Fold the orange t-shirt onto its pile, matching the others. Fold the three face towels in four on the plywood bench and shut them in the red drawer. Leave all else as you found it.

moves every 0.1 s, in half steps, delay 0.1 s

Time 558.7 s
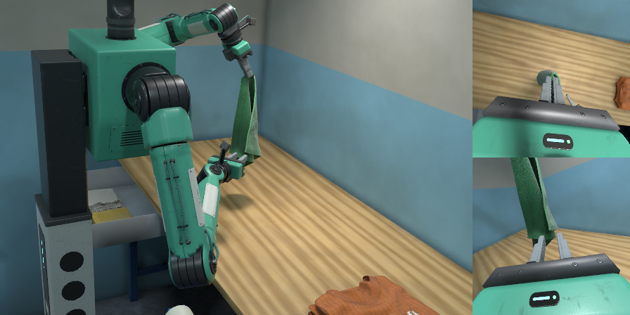C522 R517665662544500590590500456025e488680521 L520605693544587523547500411003e447581755

hold
hold
hold
hold
hold
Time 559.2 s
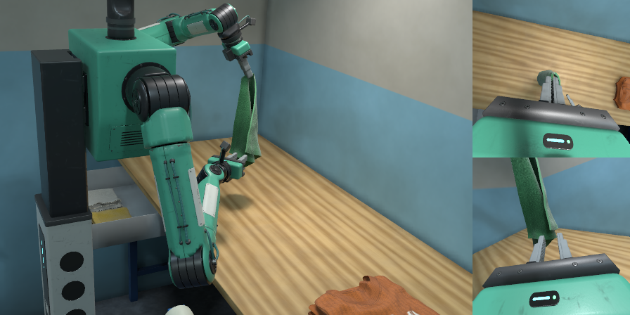C522 R517665662544500590590500456025e488680521 L520605693544587523547500411003e447581755

hold
hold
hold
hold
R504498509
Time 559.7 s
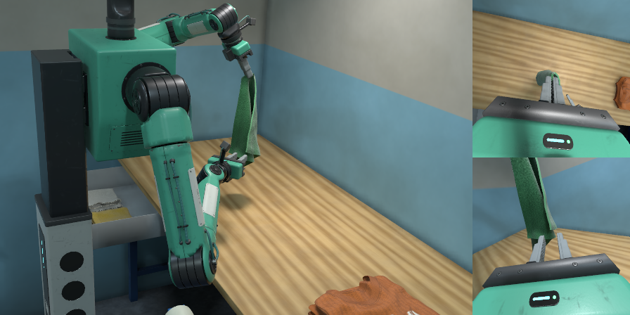C522 R517665662544500590590500456025e488680521 L520605693544587523547500411003e447581755

R510496519
R513496525
R513496525500500500497
R512496525
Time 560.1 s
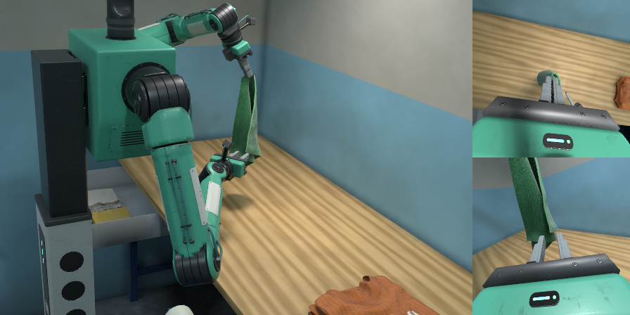C522 R519665666544500590590500456025e491681525 L520605693544587523547500411003e447581755

R513496523
R510498519e513502523
R508498515e507502520
R507498513e508502518
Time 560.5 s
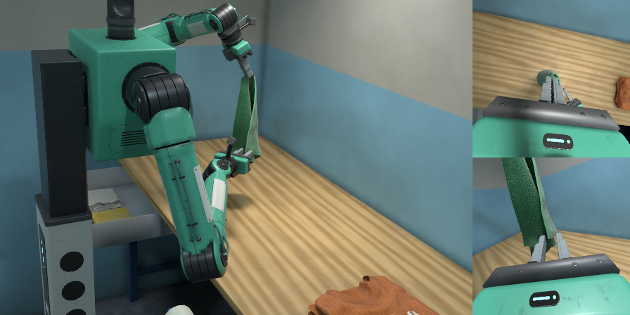C522 R522664671544500590590500456022e494681530 L520605693544587523547500411003e447581755

R507498513e511500517
R509498514e511500517
R509500514
R507500513
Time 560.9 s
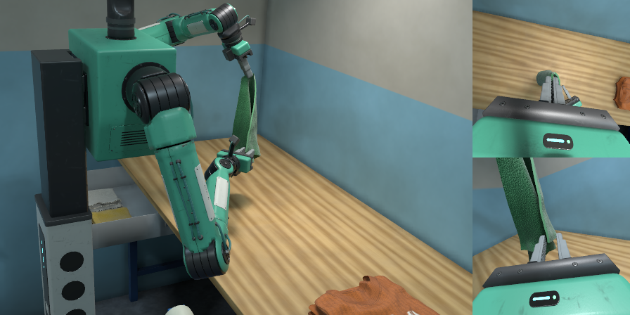C522 R524664675544500590590500456022e496682534 L520605693544587523547500411003e447581755

R504498514
R502498508
hold
R499498497
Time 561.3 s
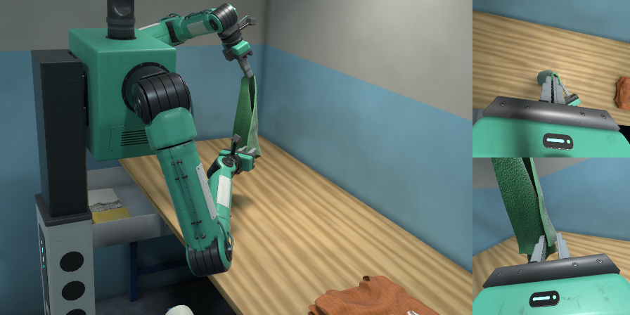C522 R526664678544500590590500456022e497682536 L520605693544587523547500411003e447581755

hold
hold
hold
hold
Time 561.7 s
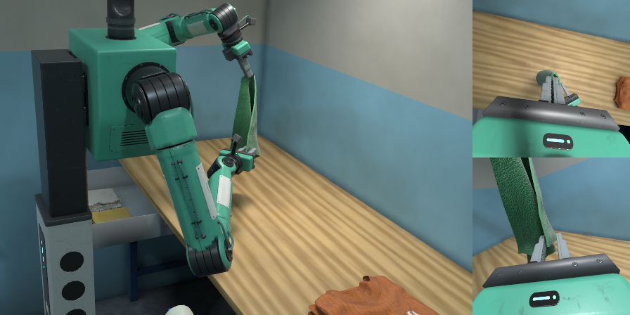C522 R526664678544500590590500456022e497682536 L520605693544587523547500411003e447581755

hold
hold
hold
hold
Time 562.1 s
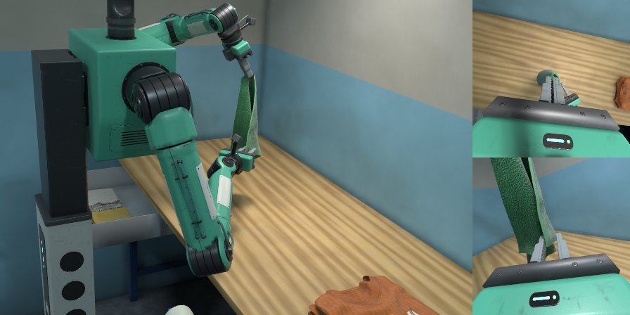C522 R526664678544500590590500456022e497682536 L520605693544587523547500411003e447581755

hold
hold
hold
hold
hold
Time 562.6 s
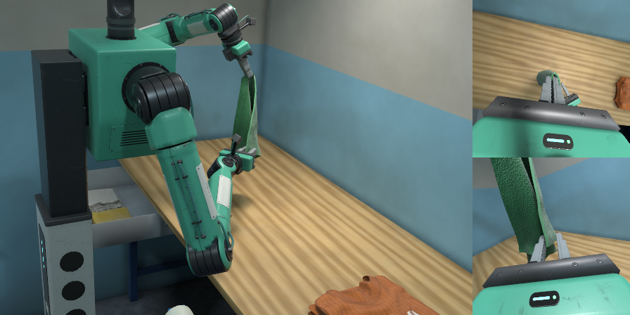C522 R526664678544500590590500456022e497682536 L520605693544587523547500411003e447581755

hold
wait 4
R496498498500500500494
R496498500500500500488
R495498502
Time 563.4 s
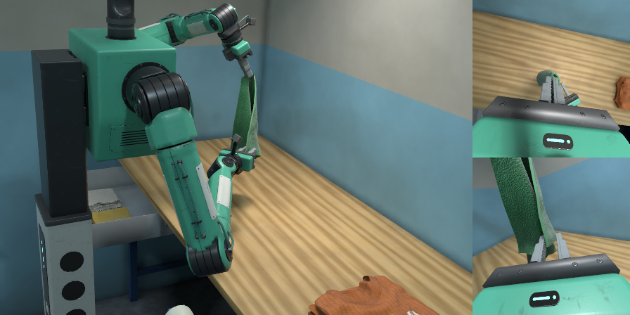C522 R526664678544500590590500456016e497682536 L520605693544587523547500411003e447581755

R495498502
hold
hold
R497500496500500500497
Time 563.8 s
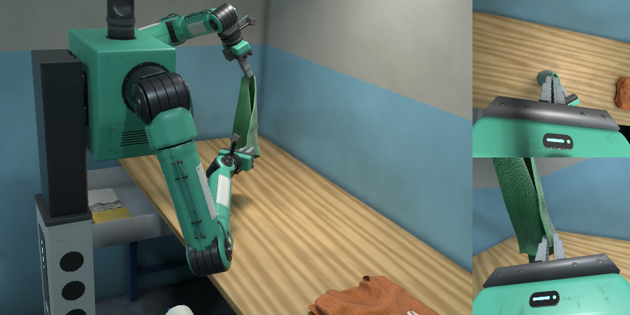C522 R525664678544500590590500456010e497682537 L520605693544587523547500411003e447581755

hold
R499498497
R498498499500500500495
R498498499
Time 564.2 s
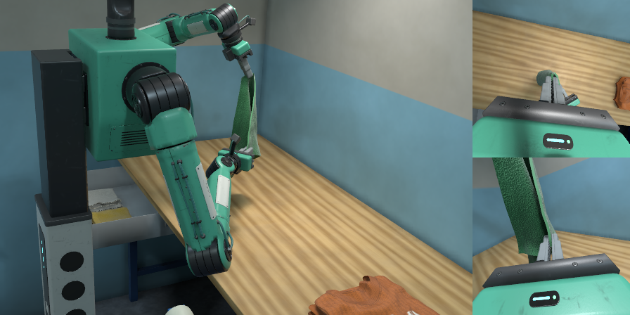C522 R525664678544500590590500456004e497682537 L520605693544587523547500411003e447581755

hold
hold
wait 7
R500498491503488499500 L496504495501512498500
R501500485505476498500 L492512493502526496500
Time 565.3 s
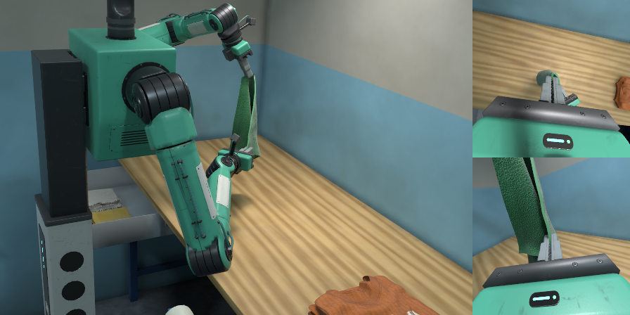C522 R525664678544500590590500456003e497682537 L520605693544587523547500411003e447581755

R502500480505472498500 L489514494502532496500
R501498482505472498500 L490514493500532496500
R500498484505470498500 L490514493500534496500
R500500484505470498500 L489514494499534497500
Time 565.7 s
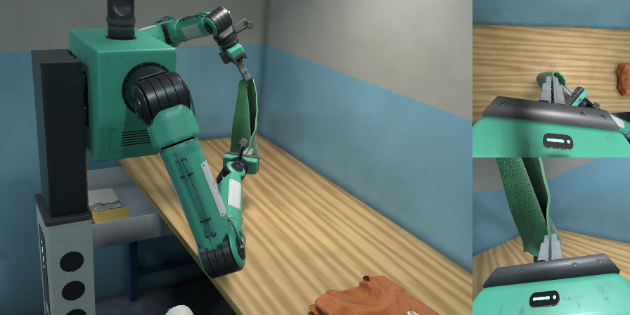C522 R525664675527496596596501473003e506676529 L519608692550585514527500404003e440585758

R500500484505472498500 L489514494501534498500
R501500482505472498500 L490516493502534496500
R501496478503470499500e532474483 L490514493500534496500
R500492475498468499500e542466482 L489512492498536495500
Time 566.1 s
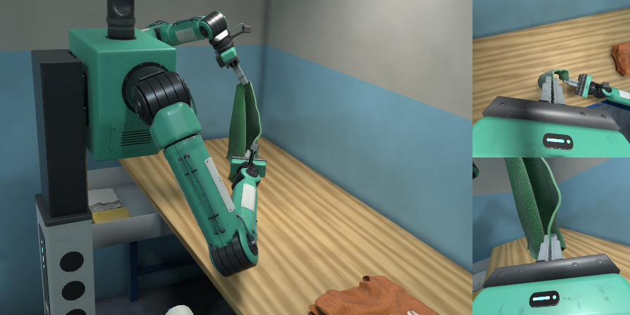C522 R526665672506492600600500494003e512671524 L517611691554584501502500400003e433590761

R499492472496468500500 L489510492498536495500
R499494472496468500500 L489512492498536495500
R499492472496466498500 L489512492498534495500
R499492472496466498500 L487512491498534495500
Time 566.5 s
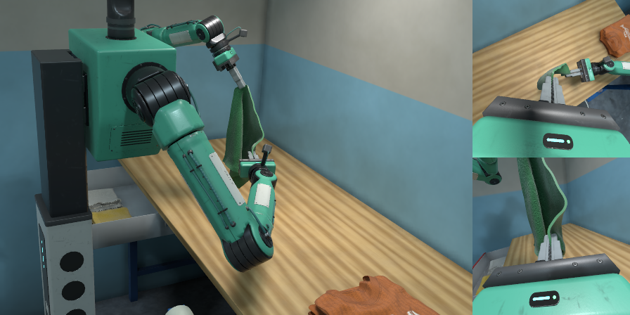C522 R526663666483494598599500517003e521664520 L515614690556582486476500403003e424594763

R499492472497468501500 L487512491497536496500
R499490472496470500500 L489512492497536496500
R501484469489480494500 L489512492499528497500e480508503
R505480466482490490500 L489512492499522497500e483502502
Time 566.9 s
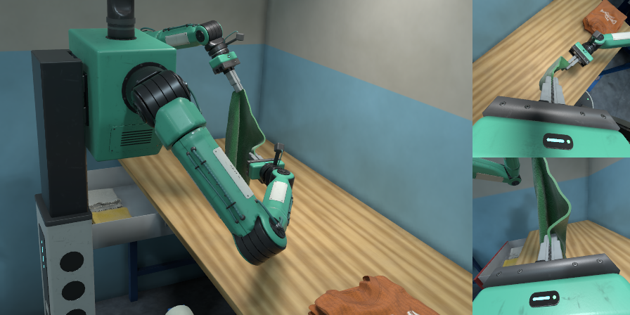C522 R526662661461497592592500539003e527658519 L513617688553580471452499412003e417598764

R505476466479496489500 L487512491499520497500e483508502
R505476466479498489500 L487512491499520497500
R502478467478498490500 L489512492496518498500
R505476466478496490500e539420478 L490512493496518498500
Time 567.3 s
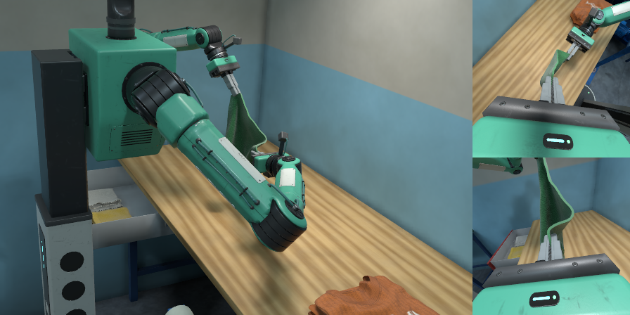C522 R527657654457513589590500543003e536643513 L510620687549579463439500421003e413599764

R505476466477496488500 L489512492499520497500
R505476466477496488500 L487512491499520497500
R504476468478496490500 L487512491498520499500
R504476468478496490500 L489512492498518499500
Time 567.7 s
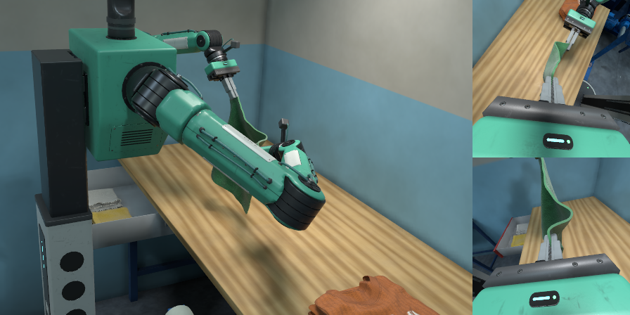C522 R528653647457531585589500545003e543626508 L509623685545577455429500430003e411601764

R501472469475496487500 L489514492498516499500
R499468468472498485500 L487518491498516499500
R500466466472500485500 L485520490501516498500
R500466466472500485500e513442500 L485520490501514498500
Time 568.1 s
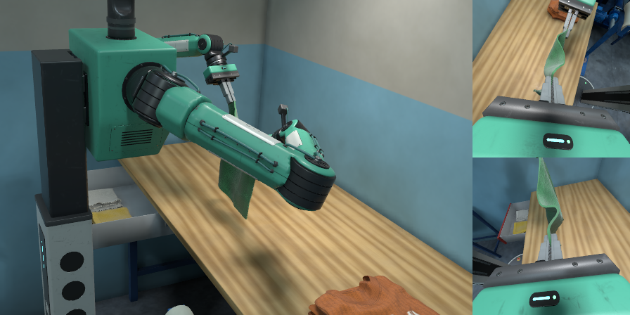C522 R529647641459550577588500547003e547613505 L506627684539576449421499439003e410604764

R499466468470498484500e516446509 L485520490500514500500
R501466469470498484500e515452510 L485520490500514500500
R501466469472500485500 L487522491500514500500
R499470468474500486500 L487522491500514500500
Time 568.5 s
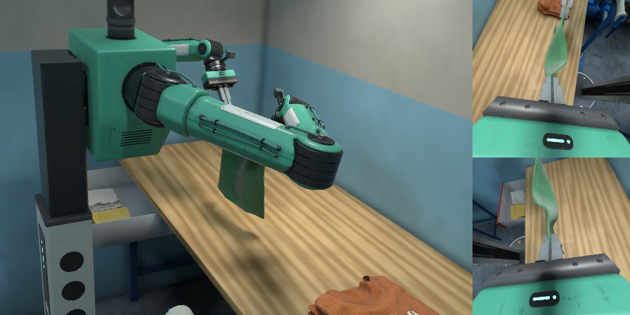C522 R529640634466569564588500547003e549602505 L504632682534576445415500448003e409606763

R496488473478498490500 L486522492
R494508481486498492500 L486524492500504500500
R492518485491500495500 L488524493
R492520485493500496500 L488524493
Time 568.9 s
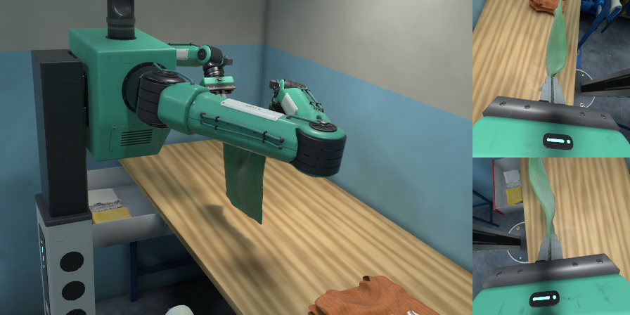C522 R529638628472581552588500547003e551596506 L501637680530576443412500453003e408608763

R492520485493498496500 L488526493
R491518486493498496500 L488524493
R494510490495500497500 L490514497
hold
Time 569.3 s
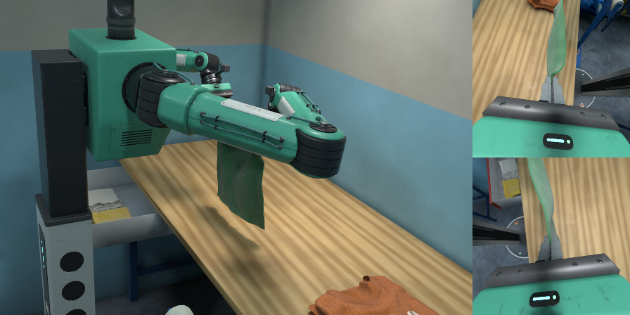C522 R528642625475584548588500547003e550597506 L499643679530576443412500453003e406610763

L498498499
hold
hold
hold
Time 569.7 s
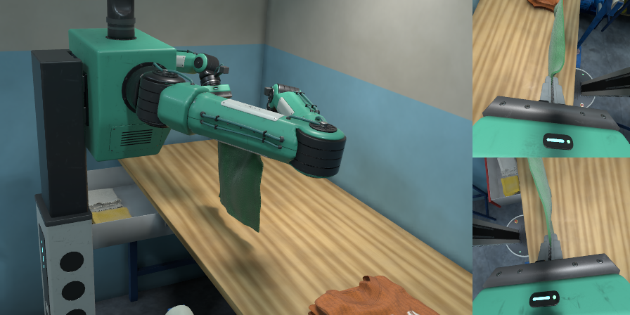C522 R528643625475585547588500547003e550597506 L499643679530576443412500453003e406610763

hold
hold
hold
hold
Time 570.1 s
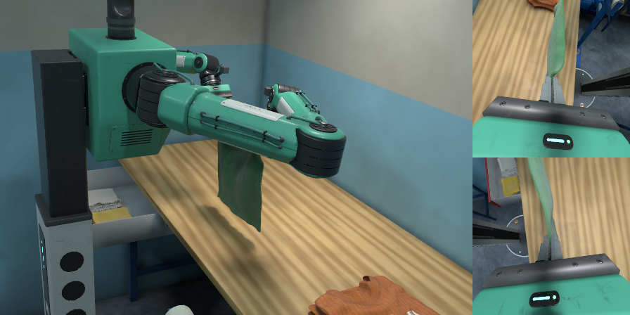C522 R528642625475585547588500547003e550597506 L499643679530576443412500453003e406610763

hold
hold
hold
hold
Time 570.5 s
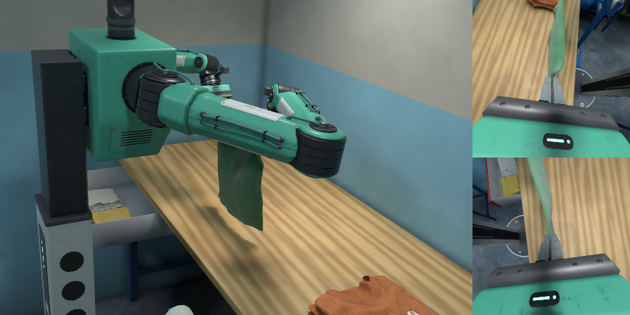C522 R528642625475585547588500547003e550597506 L499643679530576443412500453003e406610763

hold
hold
hold
hold
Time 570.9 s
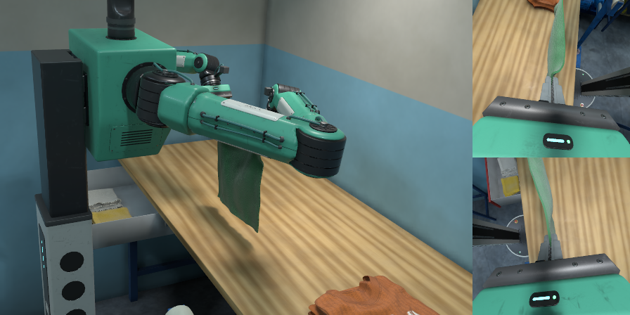C522 R528642625475585547588500547003e550597506 L499643679530576443412500453003e406610763

hold
hold
hold
hold
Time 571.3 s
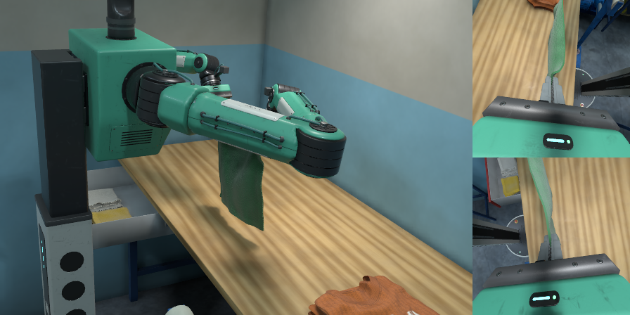C522 R528642625475585547588500547003e550597506 L499643679530576443412500453003e406610763

hold
hold
hold
hold
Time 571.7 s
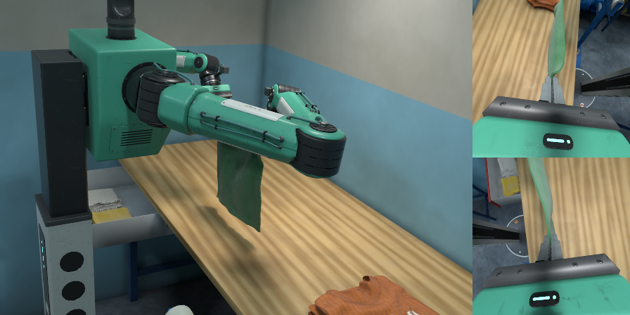C522 R528642625475585547588500547003e550597506 L499643679530576443412500453003e406610763

hold
hold
hold
hold
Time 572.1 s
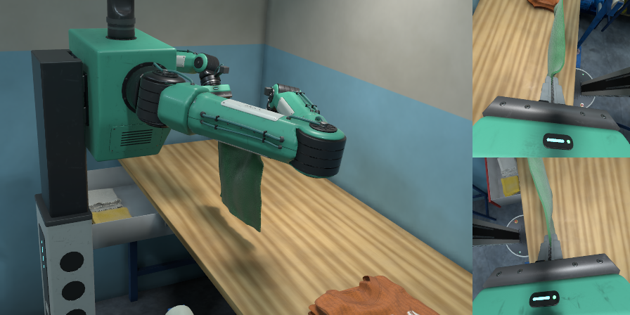C522 R528642625475585547588500547003e550597506 L499643679530576443412500453003e406610763

hold
hold
hold
hold
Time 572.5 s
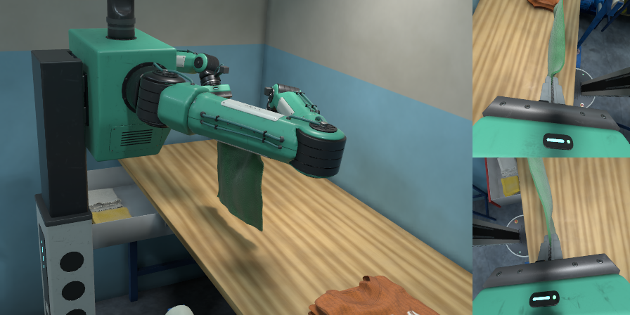C522 R528642625475585547588500547003e550597506 L499643679530576443412500453003e406610763

hold
hold
hold
hold
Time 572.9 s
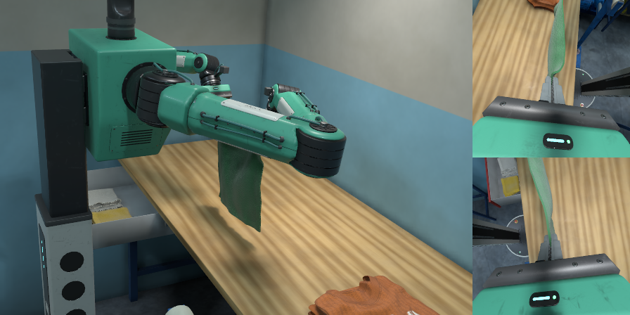C522 R528642625475585547588500547003e550597506 L499643679530576443412500453003e406610763

hold
hold
hold
hold
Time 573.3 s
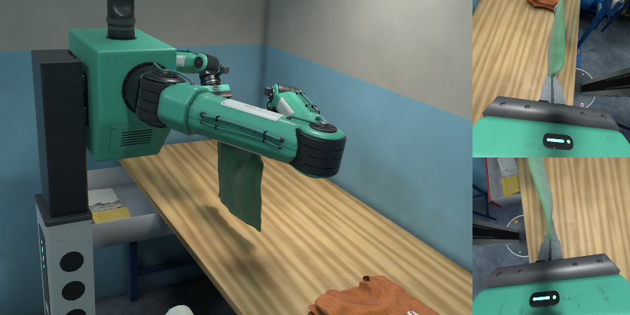C522 R528642625475585547588500547003e550597506 L499643679530576443412500453003e406610763

hold
hold
R496506498 L496504498502500501500
R496514495 L494508499
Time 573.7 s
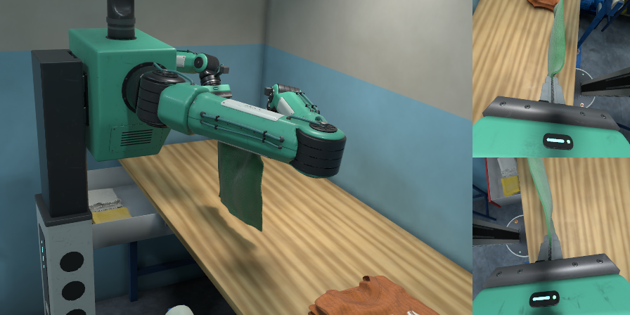C522 R528643625475585547588500547003e550597506 L499643679530576443412500453003e406610763

R494518494 L494510499
R494518494 L493508501502502501500
R496516495 L493508501
R496516495 L494510499502500501500
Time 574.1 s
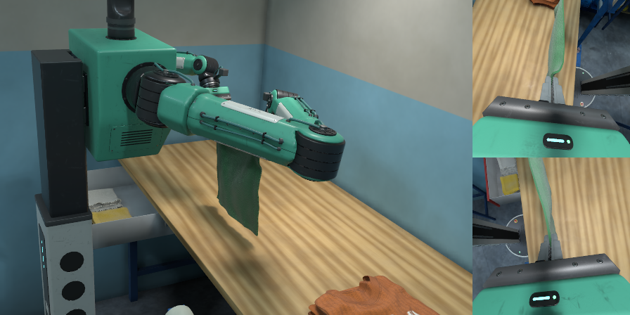C522 R527647624475585547588500547003e550598505 L498645679529577444411500453003e405611763

R496516495 L494510499502500501500
R497516494 L494508499502500501500
R497516494 L493510501502500501500
R494516494 L494510499
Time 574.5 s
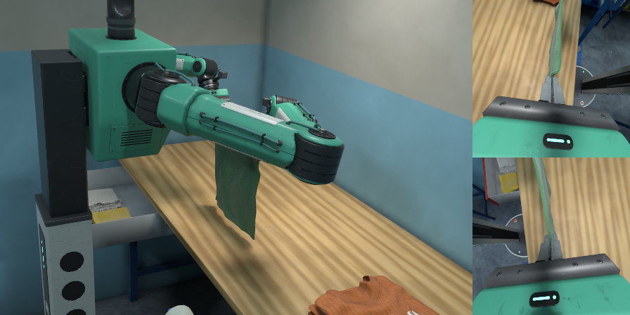C522 R527650623475585547588500547003e549600505 L497648679529578445412500453003e405611763

R495510497 L494504499
hold
L498498499
Le506494501
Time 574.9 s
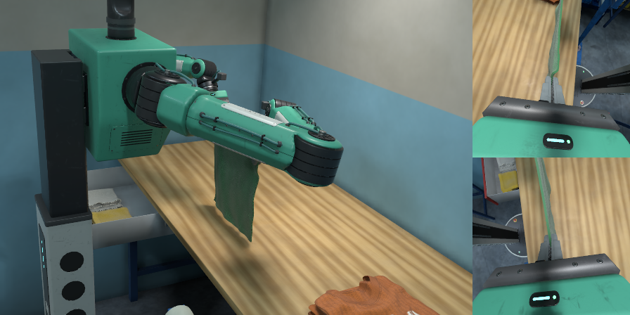C522 R527653623475585547588500547003e549601504 L496649679529578445412500453003e404612762

Re503494504
hold
hold
hold
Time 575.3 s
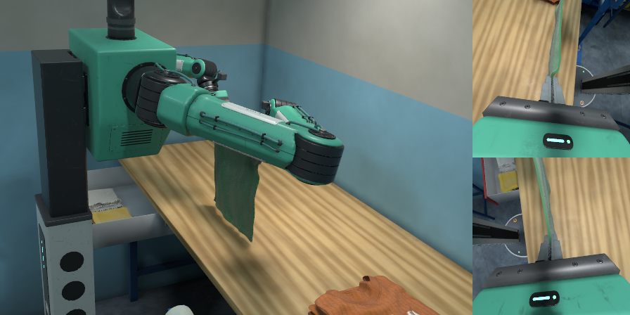C522 R527652623475585547588500547003e549600504 L497649679529578445412500453003e404611763

hold
hold
hold
hold
